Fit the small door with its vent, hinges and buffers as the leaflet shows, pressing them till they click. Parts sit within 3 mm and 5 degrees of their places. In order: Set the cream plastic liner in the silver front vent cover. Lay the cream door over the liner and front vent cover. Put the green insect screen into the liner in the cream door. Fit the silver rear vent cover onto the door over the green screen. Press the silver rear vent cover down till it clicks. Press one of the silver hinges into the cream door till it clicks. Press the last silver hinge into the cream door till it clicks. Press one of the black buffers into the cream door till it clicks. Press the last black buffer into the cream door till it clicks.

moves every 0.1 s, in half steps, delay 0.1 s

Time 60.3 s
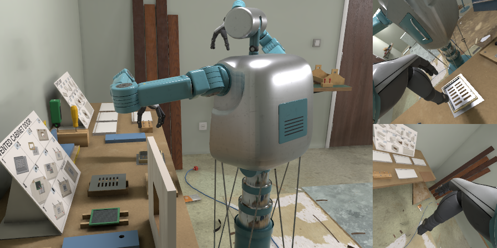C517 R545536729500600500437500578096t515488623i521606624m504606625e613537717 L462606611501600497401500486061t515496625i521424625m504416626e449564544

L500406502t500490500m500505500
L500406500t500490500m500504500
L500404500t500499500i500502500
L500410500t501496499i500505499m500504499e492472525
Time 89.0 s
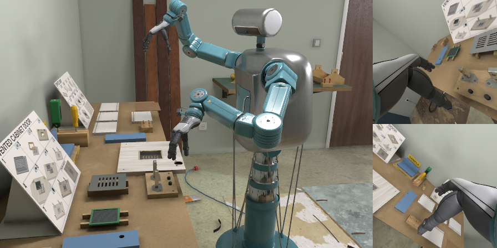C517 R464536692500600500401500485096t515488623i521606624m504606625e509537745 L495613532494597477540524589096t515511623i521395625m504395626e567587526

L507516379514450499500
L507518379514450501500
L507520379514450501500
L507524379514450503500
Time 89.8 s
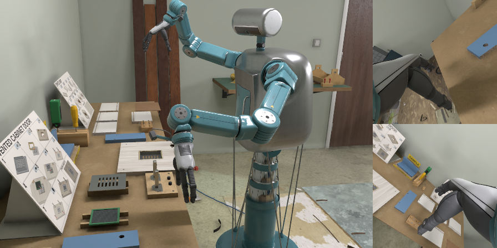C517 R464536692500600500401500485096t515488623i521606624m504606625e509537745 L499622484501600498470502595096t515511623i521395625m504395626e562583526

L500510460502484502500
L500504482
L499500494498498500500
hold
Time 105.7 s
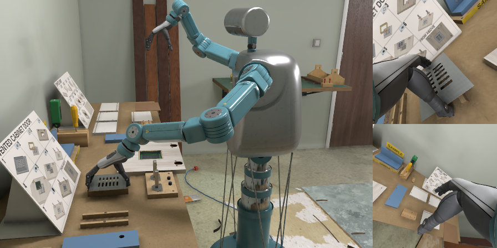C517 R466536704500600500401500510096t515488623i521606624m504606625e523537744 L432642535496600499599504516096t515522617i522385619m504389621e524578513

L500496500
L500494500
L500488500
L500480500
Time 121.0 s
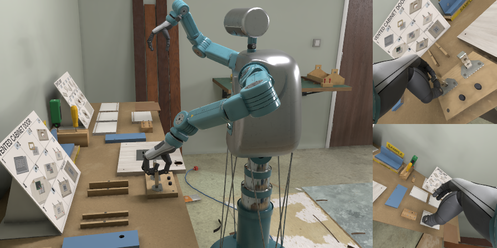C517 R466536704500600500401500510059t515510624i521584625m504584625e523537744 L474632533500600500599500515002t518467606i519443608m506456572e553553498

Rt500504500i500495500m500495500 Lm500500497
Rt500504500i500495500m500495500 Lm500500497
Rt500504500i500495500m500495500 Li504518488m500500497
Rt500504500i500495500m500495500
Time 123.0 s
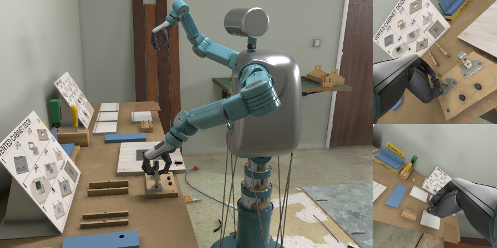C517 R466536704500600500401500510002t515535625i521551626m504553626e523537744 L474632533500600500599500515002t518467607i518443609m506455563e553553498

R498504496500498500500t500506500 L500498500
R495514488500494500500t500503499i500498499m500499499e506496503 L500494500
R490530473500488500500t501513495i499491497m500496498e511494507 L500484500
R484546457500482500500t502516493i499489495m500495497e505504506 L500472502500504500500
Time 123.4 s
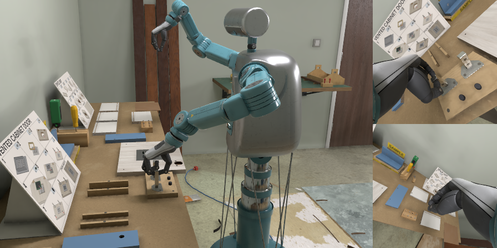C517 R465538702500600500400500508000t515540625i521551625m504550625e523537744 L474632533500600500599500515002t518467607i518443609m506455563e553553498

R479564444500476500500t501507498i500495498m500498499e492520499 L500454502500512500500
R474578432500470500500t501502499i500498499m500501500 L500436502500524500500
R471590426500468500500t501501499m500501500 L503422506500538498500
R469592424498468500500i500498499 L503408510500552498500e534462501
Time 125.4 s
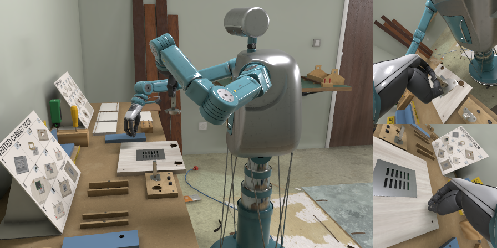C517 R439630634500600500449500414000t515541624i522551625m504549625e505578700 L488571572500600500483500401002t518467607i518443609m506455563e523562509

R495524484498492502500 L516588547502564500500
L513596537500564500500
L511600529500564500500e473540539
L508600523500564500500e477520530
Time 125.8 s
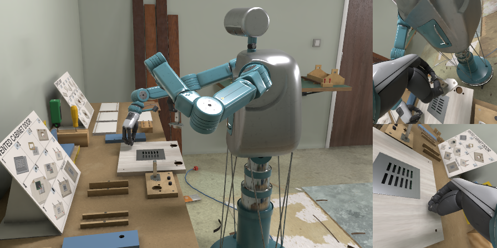C517 R438636630499600500456499410000t515541624i521551625m504549625e505580692 L492590583500600500440500420002t518467607i518443609m506455563e515573518

L508598517500564500500e476512528
L505598516500562500500e477508530
L505594514500558500500e476502528
L503582510500552500500e479504530
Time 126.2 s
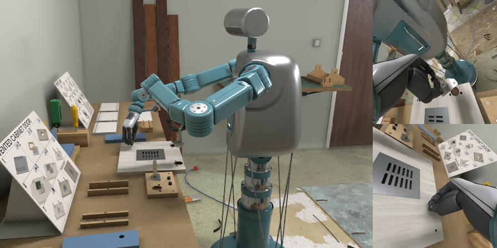C517 R438636630499600500456499410000t515541624i521551625m504549625e505580692 L493608586501600500413500451002t518467607i518443609m506455563e510577525

Rt500502499 L503564506502542502500e482506526
Ri500498500 L502542504502528502500t501483490i504518487e487502517
L500522502500516500500e493498509
L500508500
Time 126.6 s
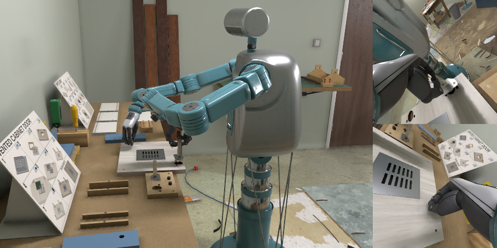C517 R438636630499600500456499410000t514541624i521551626m504549625e505580692 L494625588501600501401501485002t518467607i518443609m506455563e506578530

Rt501503499i500497499
hold
Ri499497499
hold
R498502500 L498500502
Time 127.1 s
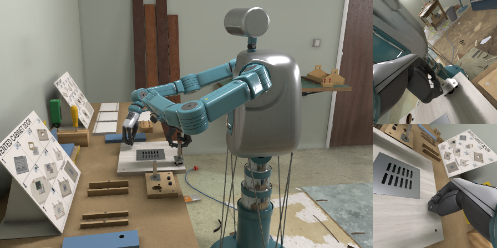C517 R438636630499600500456499410000t515541624i521550626m504549625e505580692 L494626588501600500401501488002t518467607i518443609m506455563e506578530

R498504500i500498499 L498502504500502500500
R500506500 L497506506500504500500
R500510502502500498500 L499510506500506500500
R500512504 L498512504
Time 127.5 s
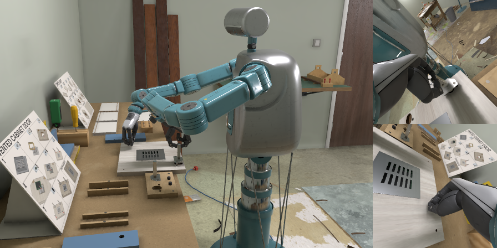C517 R437637630499600500456499410000t514540624i521548625m504549625e505580692 L493627589501600500401501490002t518467607i518443609m506455563e505578531

R500510502 L498512502500502498500
R500508502t501503499i500501500 L498512502
R500506502 L500510500
L500508500
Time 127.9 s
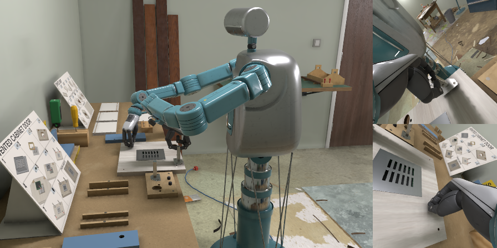C517 R437639630500600500456501410000t514539624i521548625m504549625e505581691 L493630590502600500400502491002t518467607i518443609m506455563e505579533

hold
L500502500
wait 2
Rt500503499
hold
Ri501502500 L500500500t501480487i505521484
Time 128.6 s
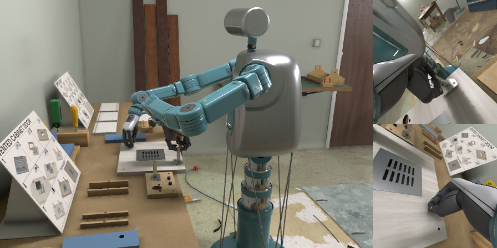C517 R437639630500600500456501410000t514539624i521548625m504549625e505581691 L493631590502600500400502491002t518467607i518443609m506455563e505580533

R500504500 L500502500t501479487i505522483
R500508500 L500508500t501478486
R500512498 L500514500i505523482
R500512498t501509497i500498499m500498499e498498496 L500520500
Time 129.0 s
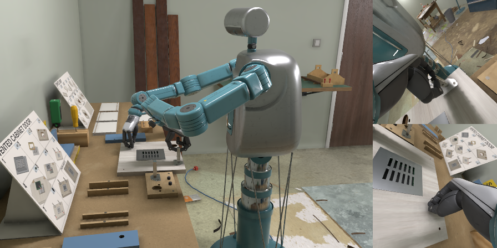C517 R437640631500600500456500410000t514539624i522548625m504549625e505581690 L493631590502600500400502491002t518466607i519443609m506455563e505580533

R500514500t503523489i498489493m500493496e498496498 L500526500
R498516500t506536479i498480487m501489493e498500500 L500530498498500500500t503477486i505522484
Rt506535479m501489493e500504498 L500532498
Ri499480488m502490494
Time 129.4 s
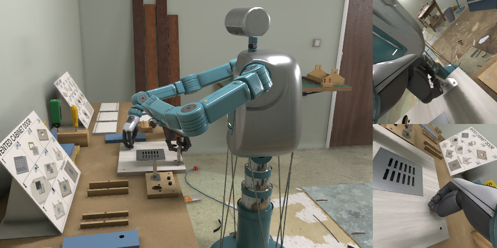C517 R438640630500600500456500410000t512544621i520546623m503548623e505580690 L493632590501600500400501491002t518466606i519442608m506455563e505580533

Rt507531481
Rt508531482i499480488m501489494
Rt508531482 L500530498
Ri498480488
Lt502483491i504518490
Ri498479488 L500526498t500494498i501507498
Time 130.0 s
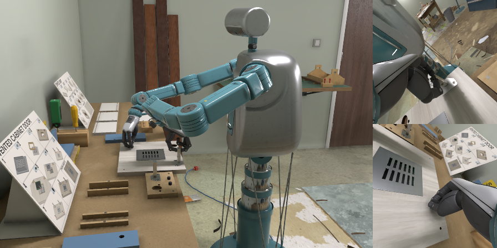C517 R437640630500600500456500410000t512546621i521546623m504548623e505580690 L493632590501600500400501491002t518466605i518442607m506455563e505580533

R500512502t506525487i498484492m501492496 L500518498t500501500i500500501
R500510502t504518491i499489495m500495498 L500508498t500502500i500499500
R500508502t503511495i500494498m500498500 L500492498t500503501i500498500
R500506504t503503498i502499500m501500501 L500480500t500503501i500497500
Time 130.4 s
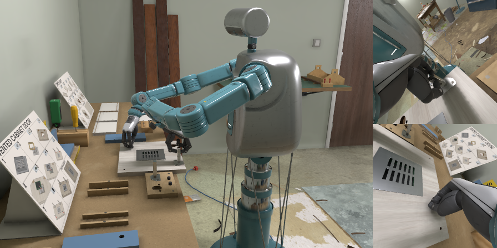C517 R437640630500600500456500410000t510545621i519546624m502548624e505580690 L494633590501600499400501491004t518468605i518441608m506455563e505581533

R500504502t503496501i504504502m500503502 L498472498t499506501i499493500m500500502
R500496502t501496500 L493464491t499509501i499490500m500501506e495470490
R502490502i501503501 L486456481t499506501e495456484
R500484500 L475454462500498500500t499503500i499495500m500500506e500452476
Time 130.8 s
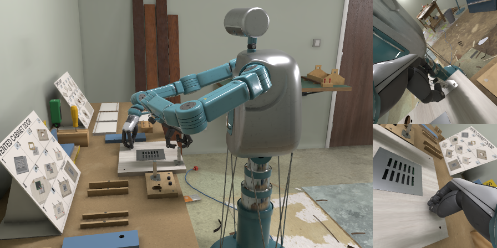C517 R437639630500600500456500410000t513542622i523550626m502551626e505580691 L493626588501600499400501491016t517476607i517433608m506456567e504578532

R500482500t502513495i499491496m501495497 L465460445500496500500m500500506e505454471
R500486500t504527487i497481490m502490494 L457472428500496500500e511458469
R500492500t506533482i496478487m502488493 L453484420500496500500e513460471
Rt505523487i498484491m501491495 L450496418500496500500m500500501e512468477
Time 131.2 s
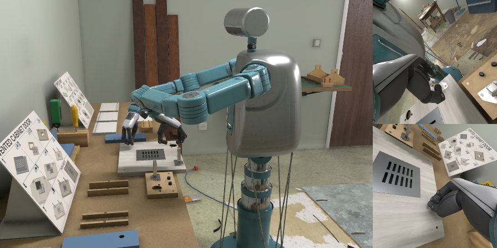C517 R437636631500600501456501410000t512547620i521546624m503550625e504578692 L485619576501600500401501489019t516477607i517429608m506456573e505568526

Rt504515492i500490495m499492496 L451504420500496500500e507472485
Rt503508496i503496499m498494498 L455510428500496502500e503482492
R500500500t503500499i505501501m502498499 L460512435e502492496
Rt503493502i506506503m501500501 L472512452498498502500
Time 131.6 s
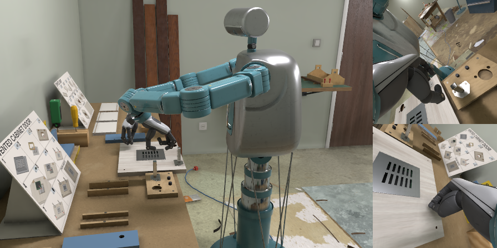C517 R437636631500600501456501410000t509547620i519545623m501551626e504578692 L476620562501600501401501486019t516477606i517429608m506456574e507562523

Rm501500500 L481510472
R500500500t500494501 L491506487
Rt501504499i499496499m501497499
Rt503520491i497486493m501492495
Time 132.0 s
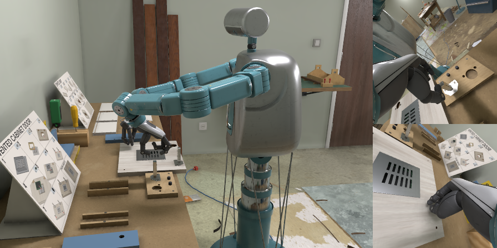C517 R437636630500600500456501410000t512541621i525551626m503551626e504578692 L472622554500600500401500485019t516477606i517429608m506456574e507562523

Rt506532483i496477488m502488493
Rt505527485i495485491
Rt502513493i498493496m502494496 L500504502
Rt502504499i502496498m502497499 L500510502
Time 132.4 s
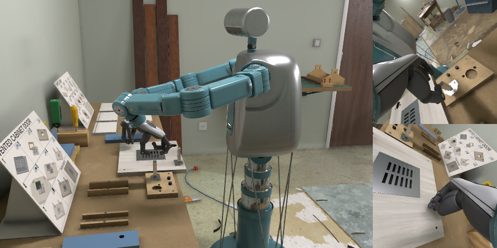C517 R437636630500600500456501410000t512555616i520542622m502548624e504578692 L472622554500600500401500485019t516477606i517429608m506456574e507562523

Rt502496503i504501500m502498499 L498520504
Rt501489506i504507502m501500500 L498530504
Rt498486507i501508502m500502501 L498536504
Rt497486506i501507502 L500538502
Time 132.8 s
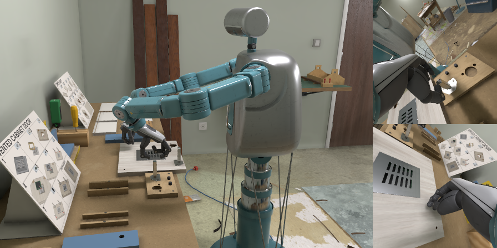C517 R437636630500600500456501410000t514554618i523545622m503549625e504578692 L472626555500600500401500485019t516477606i517429608m506456574e507564524

Ri502505502 L500530500
Ri502505502 L500522500
Rt497486504 L500512500
Rt496486504i502504502 L500504500
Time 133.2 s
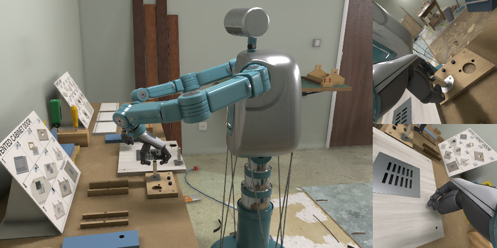C517 R437636630500600500456501410000t514554618i524547623m503549625e504578692 L472632555500600500401500485019t516477606i517429608m506456574e506567525

Rt496486504
Ri503505503
hold
Rt495487504 Lt501497500i501503500
Lt501495500i501505500
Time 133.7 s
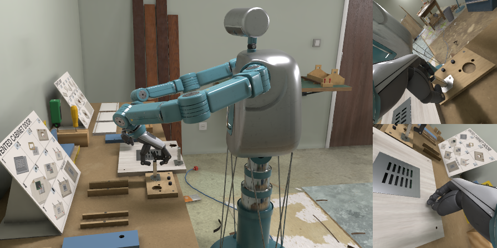C517 R437636630500600500456501410000t515551619i526551625m503548625e504578692 L472632555500600500401500485019t516477606i517429608m506456574e506567525

Li501505500
Li500505500
Ri499499500 Lt500498500i500505500
Rt497496501i498499499 Li500505500
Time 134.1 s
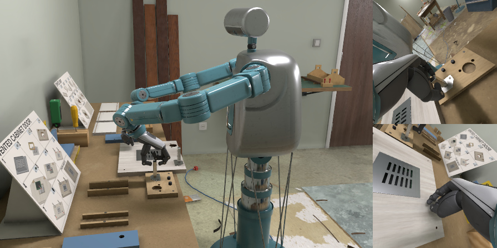C517 R437636630500600500456501410000t512542621i527552626m503550626e504578692 L472632555500600500401500485011t517472607i518436608m506456574e506567525

Ri497498499 Lt500498500i501505500
Rt500513495i497490496m501495498 Lt500497500i500505500
Rt502527486i496482491m501490494 Lt500496500i500505500
Rt503529483i496481489m502488493 Lt500496500i500505500
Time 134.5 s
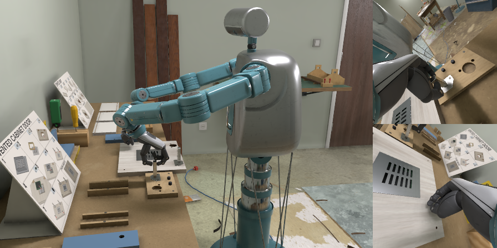C517 R437636630500600500456501410000t511544621i523545623m503551626e504578692 L472632555500600500401500485005t517469607i518441608m506456574e506567525

Rt502518490i499490495m502490495 Lt500496500i500500499
Rt502510495i502497499m503492496 Lt501495497i501506496m500500499
Rt501502499i503503502m502495498 Lt502489493i503512492m500500497
Rt500495502i503507504m502497499 Lt502485490i504517489
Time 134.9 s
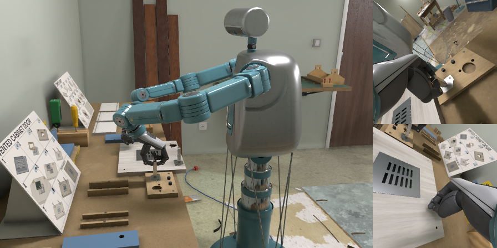C517 R437636630500600500456501410000t510547619i521540621m502552626e504578692 L472632555500600500401500485002t518467606i518443608m506456573e506567525

Rt499493502i501509504m501498499 Lm500500497
L500496500t501483491i501518489m500500497
L500490500500498500500m500500497
Rt499497501 L498478500502496500500t502483490i504518488m500500497
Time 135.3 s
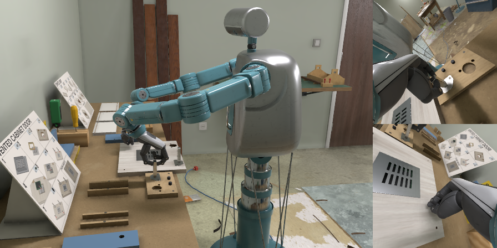C517 R437636630500600500456501410000t510542621i522545624m503551626e504578692 L472632555500600500401500485002t518466607i519443609m506456569e506567525

Rt499498501 L498464500502494500500
L500444502500482500500m500500497
Ri500503501 L502428502498470500500e512466479
Rt499500501 L502412504500456500500m500500497
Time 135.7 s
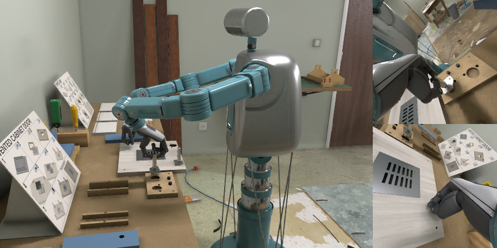C517 R437636630500600500456501410000t509540621i522545624m503551626e504578692 L472623555500600500403500475002t518467607i518443609m506456566e507565523

Rm501498500 L503402508500446500500
L505398514500440500500
Rm501498499 L510398523500438500500m500499499
L517406537502438500500
